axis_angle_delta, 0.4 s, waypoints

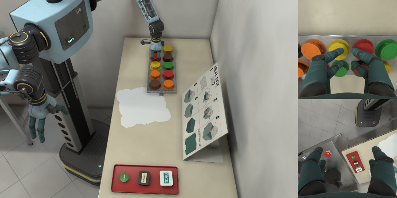R 268 -392 374, 0 0 -100, 0 100 0, 112, tips 19 -66 131, 19 66 131, -19 66 131, -19 -66 131. L 317 418 77, 0 0 -100, -40 92 0, 17, tips 19 17 130, 19 -16 130, -19 -16 130, -19 17 130. Base. Camera 814 -712 1134, -28 58 -76, 90 44 0

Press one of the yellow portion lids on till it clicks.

right position: 0.0 0.0 -0.1
left position: 1.2 -2.7 -2.4; rotation: -0.37 -0.05 0.93 0.4; gripper: 1.6; thumb: 0.0 0.0 0.0; index: 0.0 0.0 0.0; middle: 0.0 0.0 0.1; ring: 0.0 0.0 0.0
base: 0.0 0.0 0.0
